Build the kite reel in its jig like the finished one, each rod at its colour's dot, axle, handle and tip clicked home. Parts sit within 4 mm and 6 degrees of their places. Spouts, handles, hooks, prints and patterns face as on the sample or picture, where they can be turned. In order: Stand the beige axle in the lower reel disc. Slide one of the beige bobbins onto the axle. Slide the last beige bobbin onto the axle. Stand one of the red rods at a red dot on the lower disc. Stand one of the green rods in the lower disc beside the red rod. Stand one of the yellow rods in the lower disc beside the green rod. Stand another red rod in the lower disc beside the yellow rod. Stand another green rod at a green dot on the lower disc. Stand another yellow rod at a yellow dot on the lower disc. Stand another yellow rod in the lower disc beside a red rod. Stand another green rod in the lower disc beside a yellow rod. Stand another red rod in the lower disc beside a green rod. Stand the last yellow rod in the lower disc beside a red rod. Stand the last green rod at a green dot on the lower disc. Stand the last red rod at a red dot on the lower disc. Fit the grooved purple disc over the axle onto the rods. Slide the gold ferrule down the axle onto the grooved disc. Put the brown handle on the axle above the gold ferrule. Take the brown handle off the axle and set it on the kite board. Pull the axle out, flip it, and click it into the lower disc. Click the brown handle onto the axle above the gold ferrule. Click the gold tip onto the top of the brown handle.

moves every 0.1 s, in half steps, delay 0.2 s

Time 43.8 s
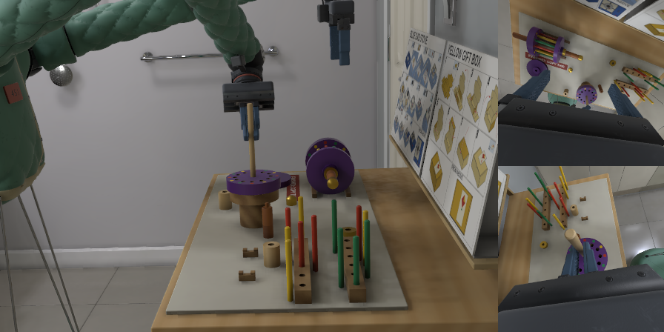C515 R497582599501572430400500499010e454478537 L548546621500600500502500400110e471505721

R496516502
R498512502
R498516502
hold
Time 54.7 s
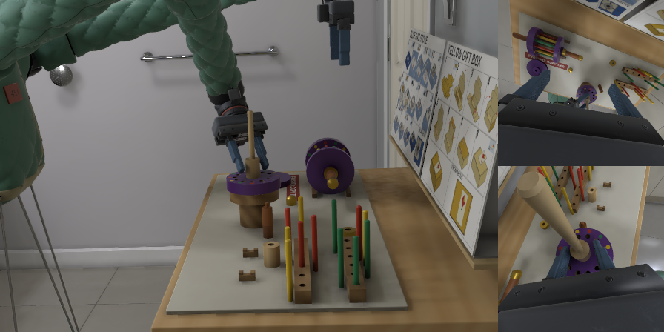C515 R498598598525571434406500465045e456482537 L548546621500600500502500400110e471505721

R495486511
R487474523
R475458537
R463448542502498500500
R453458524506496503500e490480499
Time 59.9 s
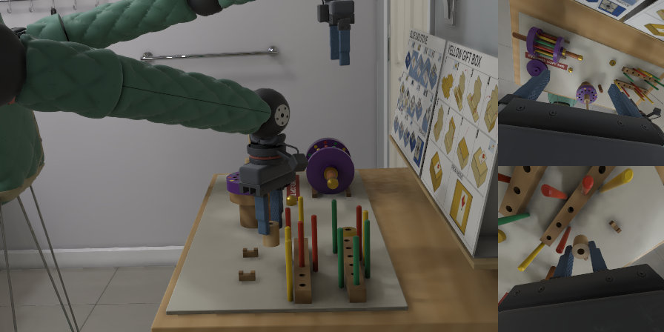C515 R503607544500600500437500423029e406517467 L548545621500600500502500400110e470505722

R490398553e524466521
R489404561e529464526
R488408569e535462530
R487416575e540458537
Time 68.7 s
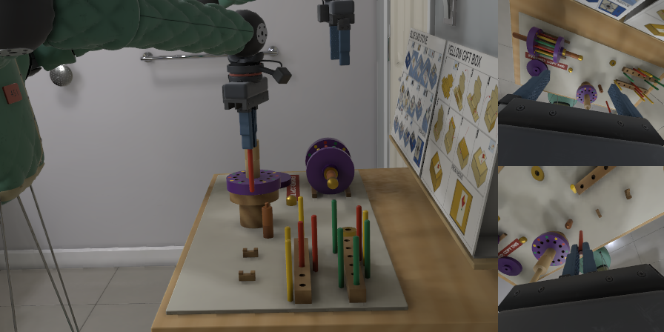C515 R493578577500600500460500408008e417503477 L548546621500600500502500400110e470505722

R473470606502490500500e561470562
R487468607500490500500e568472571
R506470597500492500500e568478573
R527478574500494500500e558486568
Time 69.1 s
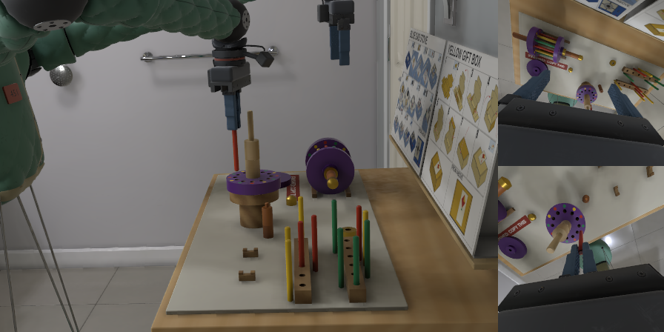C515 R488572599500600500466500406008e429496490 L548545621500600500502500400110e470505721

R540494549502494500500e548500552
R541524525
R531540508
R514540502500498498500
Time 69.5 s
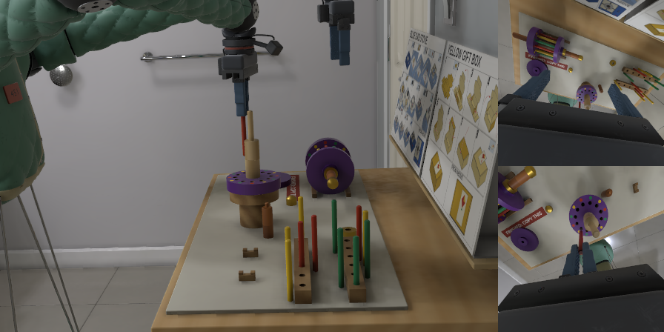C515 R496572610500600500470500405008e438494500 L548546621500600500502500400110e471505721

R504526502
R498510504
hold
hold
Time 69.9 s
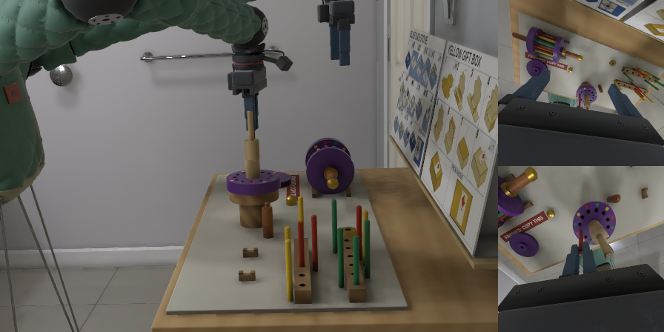C515 R498578610500600500471500404008e440497501 L548546621500600500502500400110e470505721

hold
R498498500
R498500502
R496506502
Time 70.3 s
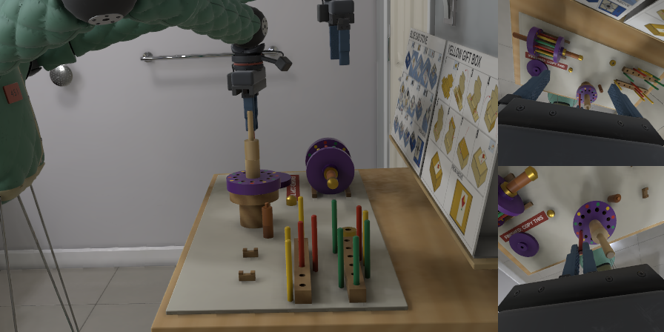C515 R498578610500600500471500404008e440497500 L548546621500600500502500400110e470505721

R496512502
R498518502
R498522502e513514510
R498524502
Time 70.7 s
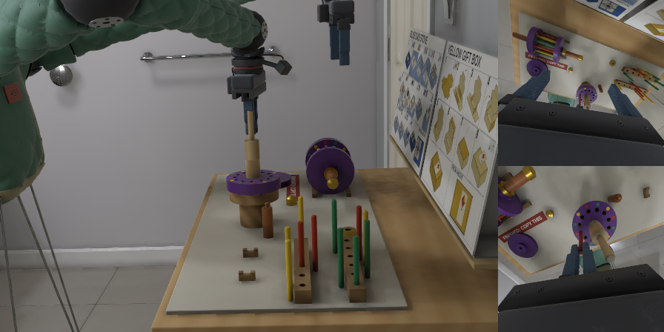C515 R498581610500600500471501404008e441499500 L548545621500600500502500400110e470505721

R498522502
R498512502
R498502502
R498498502
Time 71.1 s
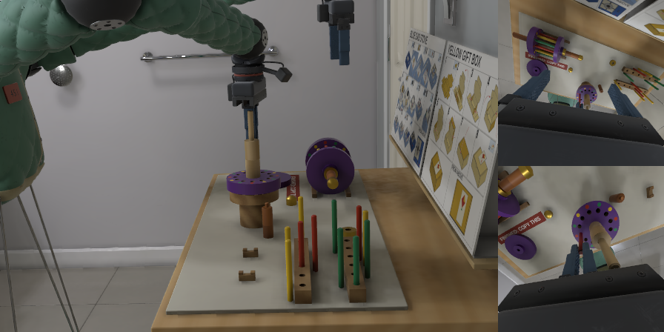C515 R498584610500600500471500404008e441499501 L548546621500600500502500400110e471505721

hold
hold
R498498502500500500510
R498498502500500500508
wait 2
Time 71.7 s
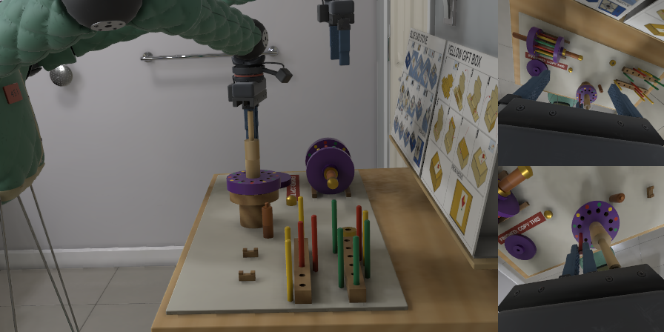C515 R498584610500600500471500404018e441500501 L548546621500600500502500400110e470505721

R498488502
R498476502
R498452502
R498424502e495474507
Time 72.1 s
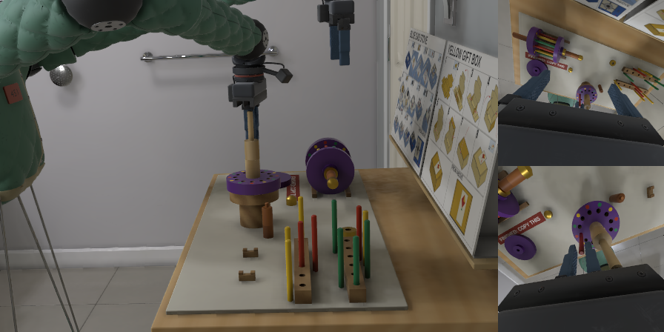C515 R498583610500600500471500404016e441499501 L548546621500600500502500400110e470505721

R500408498500502500500e489466505
R503412490
R514432469500504500500
R527460445500506500500
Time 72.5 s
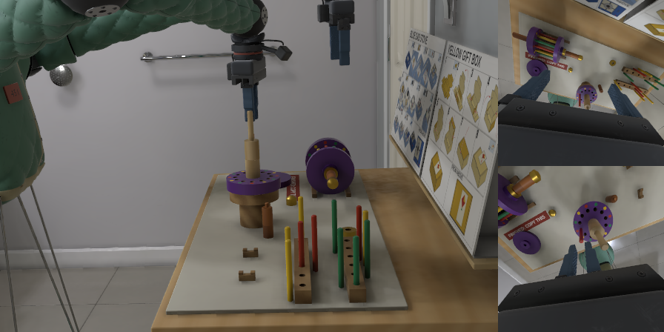C515 R498568609500600501470501405016e437492499 L548545621500600500502500400110e470505721

R537490426500506500509e483520472
R547514415498506500500e485526472
R549526415498506500500e491532475
R546534419498506500500e495538477
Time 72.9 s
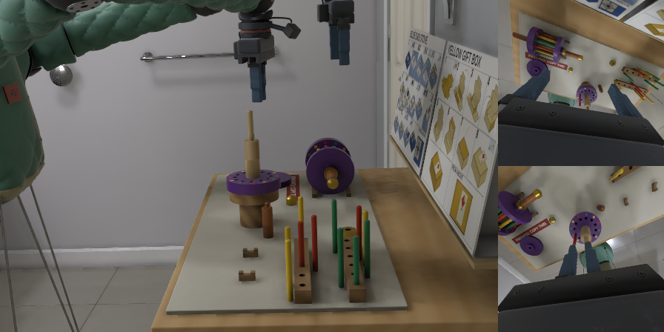C515 R505562597500600501467501406020e431494492 L548546621500600500502500400110e471505721

R548540417500508500500e496538479
R548544423500506500500e500534486
R550548421498506500500
R549550425498506498500
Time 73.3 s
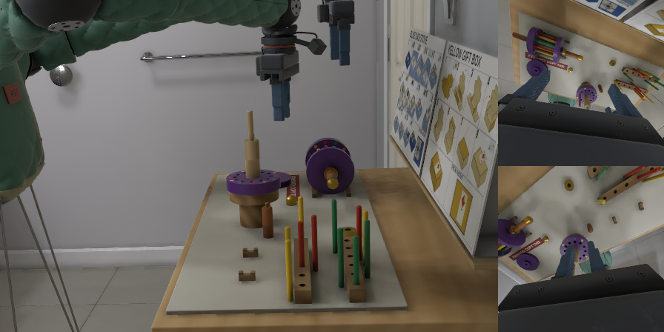C515 R515570579500600501462501408025e428500487 L548546621500600500502500400110e470505722

R547554427500508498500
R545558431500508500500
R542564437498506500500e519536506
R537568448498504498500e523534511
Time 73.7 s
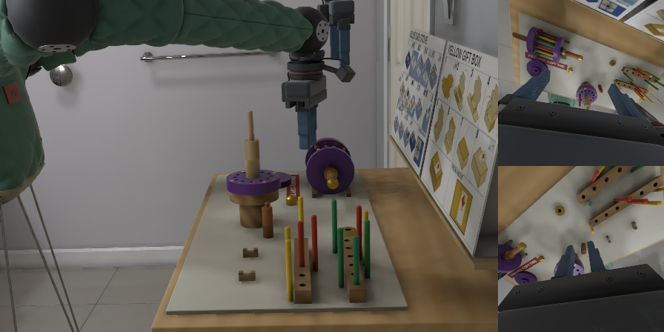C515 R526582562500600501458501409025e427508484 L548546621500600500502500400110e470505722

R526560465
R512544483
R503524494
R498508502
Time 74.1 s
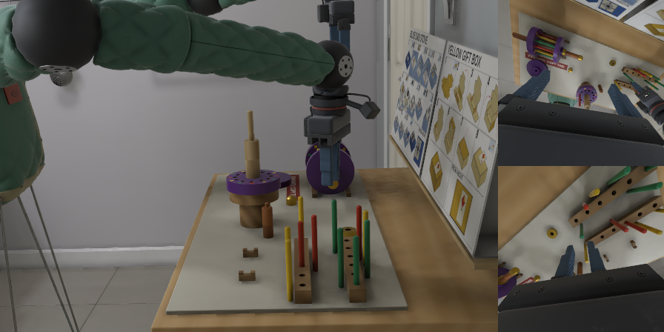C515 R533596552500600500455500411025e429513483 L548546621500600500502500400110e470505722

hold
hold
R498496502500502500500
hold
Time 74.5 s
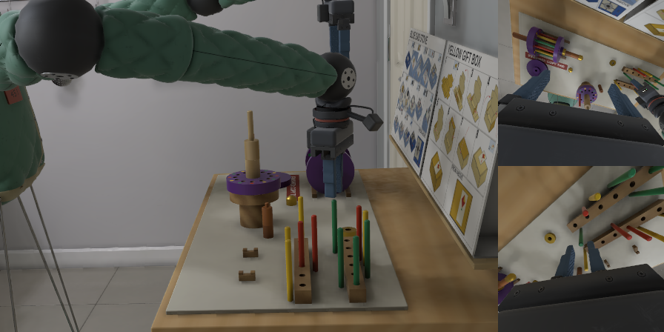C515 R533599551500600500455500411025e429514483 L548545621500600500502500400110e470505722

hold
R498510502
R498524502
R498532502
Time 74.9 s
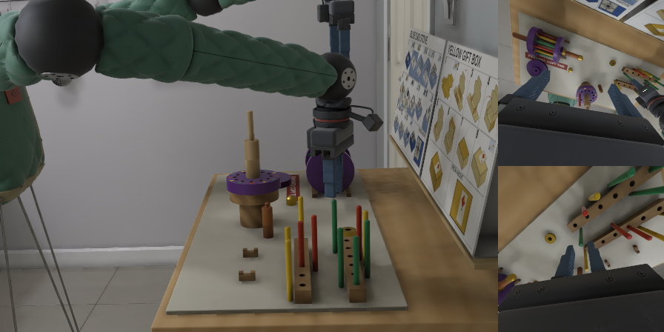C515 R533599551500600500455500411025e429514483 L548546621500600500502500400110e470505722

R498528502
R498518502
hold
hold
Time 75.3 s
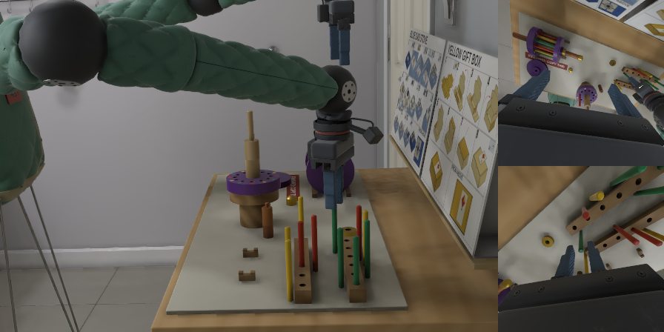C515 R534606551500600500455500411025e430517484 L548546621500600500502500400110e470505722

R498494502500500500475
R498496502
hold
hold
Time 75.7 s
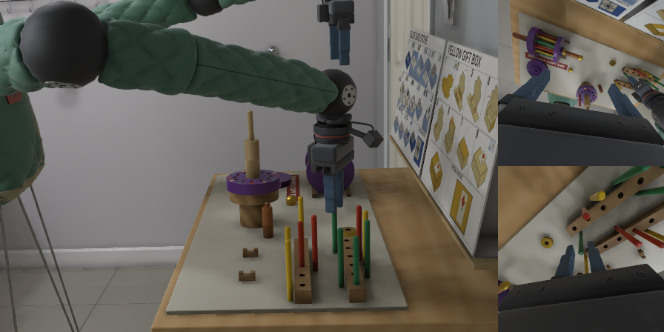C515 R534606551500600500455500411025e430517484 L548545621500600500502500400110e470505722

hold
hold
R498494502
R498480502e514494514
R498460502
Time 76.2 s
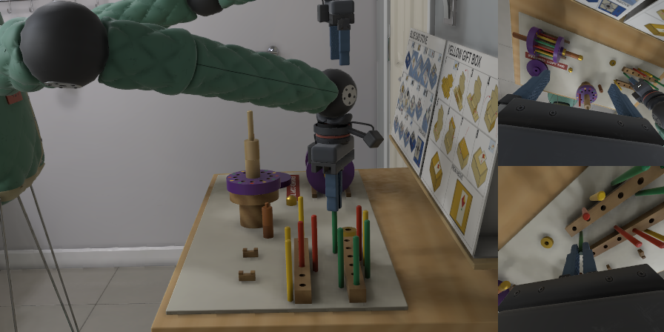C515 R534606551500600500455500411008e430517484 L548546621500600500502500400110e470505722

R497430506
R493410509
R481400528
R466404546e504464515
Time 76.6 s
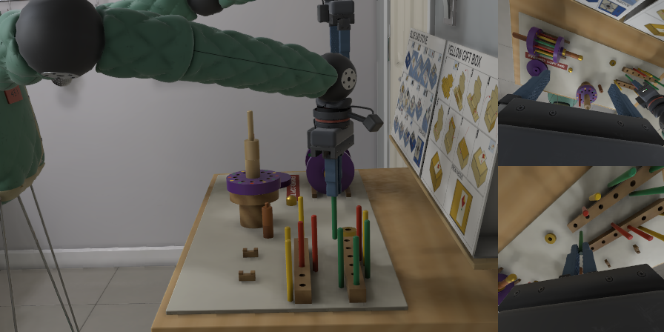C515 R533594552500600500455500411008e429512483 L548546621500600500502500400110e470505722

R458410563e508462519
R453416573500502500500e511466522
R450424579e515470524
R450432581500502502500e519468528
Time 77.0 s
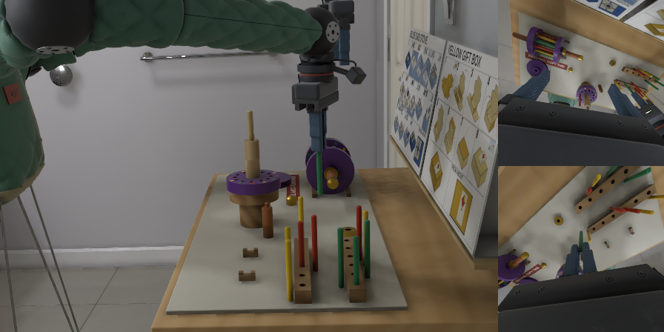C515 R525575564501600500454500411008e427503485 L548545621500600500502500400110e470505722

R445436586
R447442588
R446446594
R446456594500502500500e529468544
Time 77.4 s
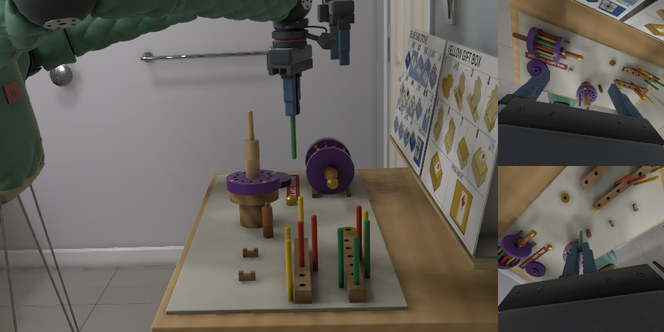C515 R515562582500600500453500412008e429495489 L548546621500600500502500400110e470505722

R448472596
R454490593
R467522577
R482550550e538518533
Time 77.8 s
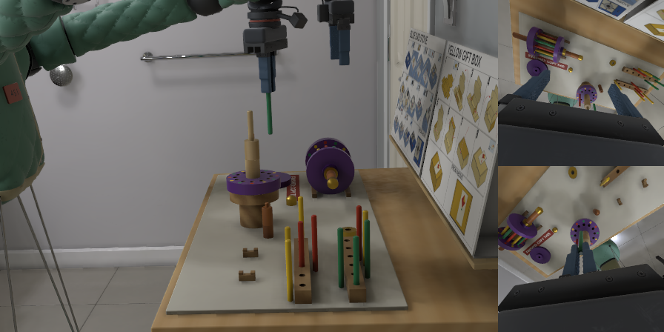C515 R505556602500600499453500412008e434489498 L548545621500600500502500400110e470505721

R491578523502502500500e532530520
R497590508e529542512
R496576502e525542507
R496548502e521530511
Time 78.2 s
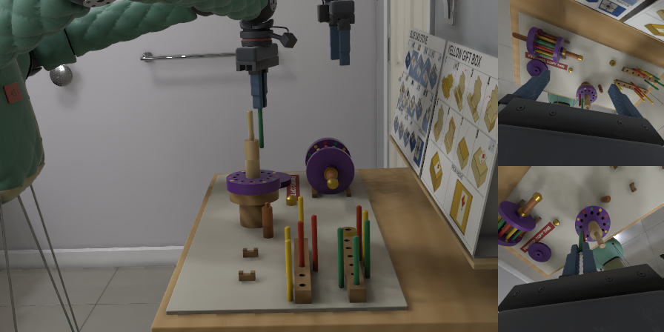C515 R503571608500600500452500412008e439493501 L548546621500600500502500400110e471505721

R498520504
hold
R498496502
hold
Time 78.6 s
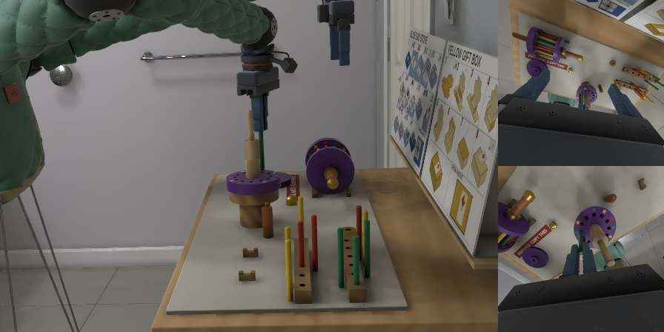C515 R502579609500600500452500412008e440496501 L548545621500600500502500400110e470505721

hold
hold
R500500502
R500504502
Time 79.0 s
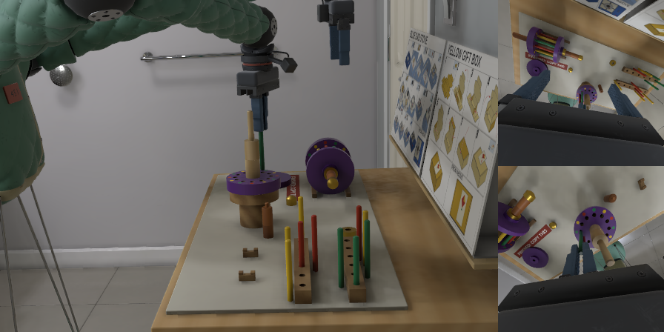C515 R503579608500600500452500412008e440496501 L548546621500600500502500400110e470505721

R498508502
R498512504
R498518504
R498524502
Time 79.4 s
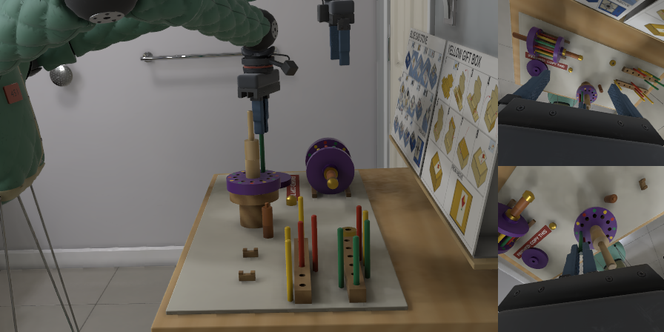C515 R503581608500600500452500412008e441497501 L548546621500600500502500400110e470505721

R498524502
R498522502
R498512502
R498502502
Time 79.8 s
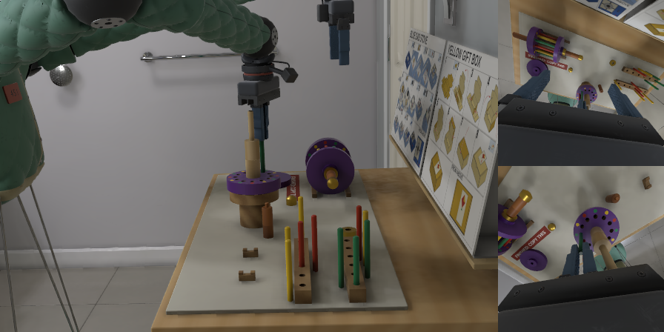C515 R503584608500600500452500412008e442499502 L548545621500600500502500400110e471505721

hold
hold
R498496502
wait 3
R498496502500500500510 L494502515
R498494502500500500508 L492512531
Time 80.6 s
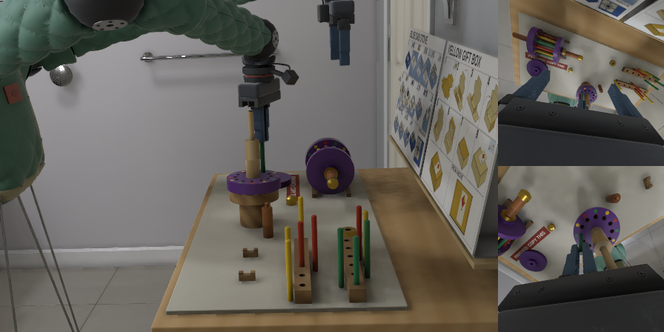C515 R503585608500600500452500412008e442499501 L548546621500600500502500400110e470505721

R498484504 L488528553
R498470504 L483544571
R502460502 L482554584
R508462497 L481556586
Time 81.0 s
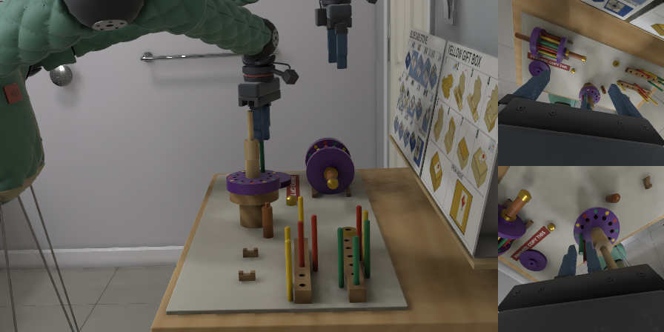C515 R503583608500600500452500412016e441498501 L546550628500600500502500400110e469508732

R524488483498502500500 L480558584
R541516465500504500500e510518503 L479558586
R549538444500508500500 L482556584
R547544425500510500509 L482550578
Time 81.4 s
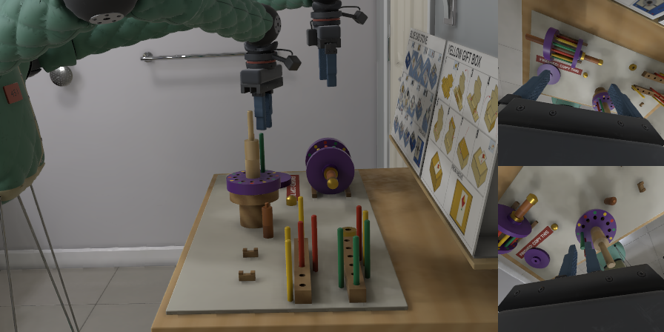C515 R507579606500600500451500413016e441498500 L543563646500600500502500400110e466515750

R537544414500512500500 L485534557e487524539
R528540405498512498500 L487518537
R518536399498512498500e476530465 L492506517
R512534399500512500500e474530465
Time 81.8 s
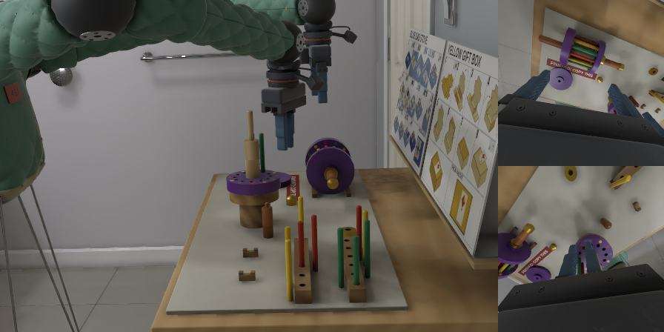C515 R516588589499600500444500417025e436505492 L540573661500600500502500400110e462519762

R506530400500510500500e470532462
R501524409498506500500e472528466
R498520433498504500500e484524480
R497512459e495516491
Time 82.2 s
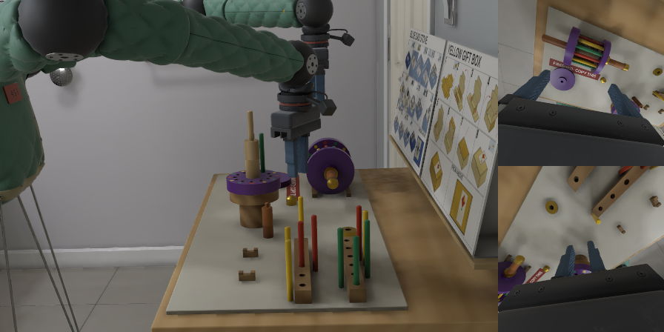C515 R519596568500600500438500421025e427510483 L540573662500600500502500400110e462519763

R496504483
hold
hold
hold
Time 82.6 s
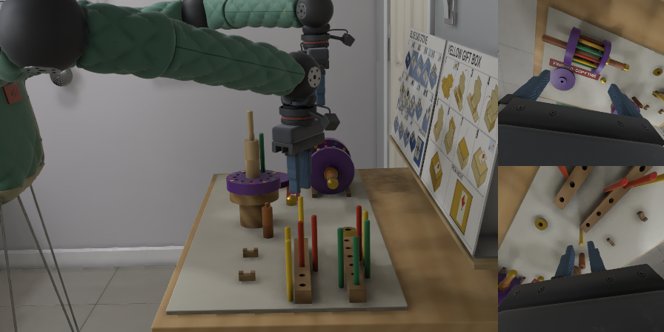C515 R518599560500600500437500422025e424512480 L540573662500600500502500400110e461519763

hold
hold
L496494503
hold
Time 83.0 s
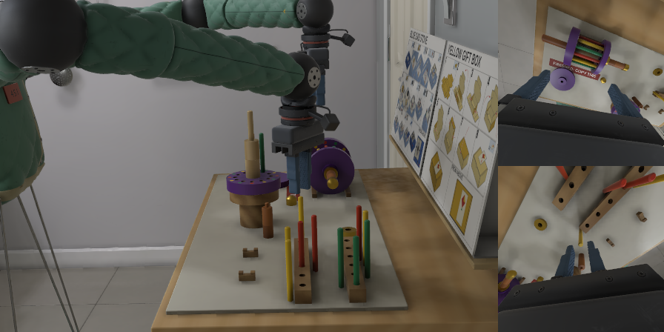C515 R518599559500600500437500422025e424512480 L540573662500600500502500400110e462519763

L496494503
hold
hold
R500512502
R500526502
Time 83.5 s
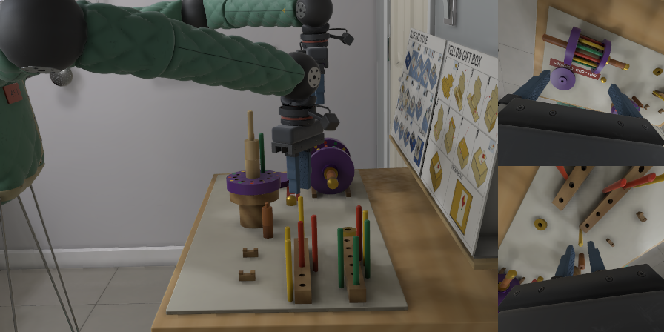C515 R518599560500600500437500422025e424512480 L539573662500600500502500400110e461519763

R498532502
R498528502
R498516502
R498502502
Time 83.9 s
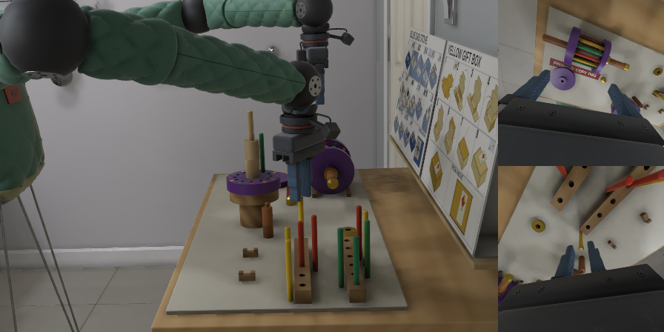C515 R519605560500600500437500422025e426515480 L539573662500600500502500400110e461519763

hold
R498496502500500500475
R498496502
hold
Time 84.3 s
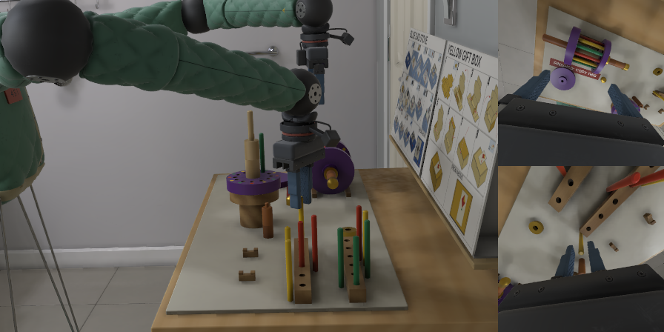C515 R519606560500600500437500422024e426515480 L539573662500600500502500400110e461519763

hold
R498490502
R498476502
R498454504e507486509
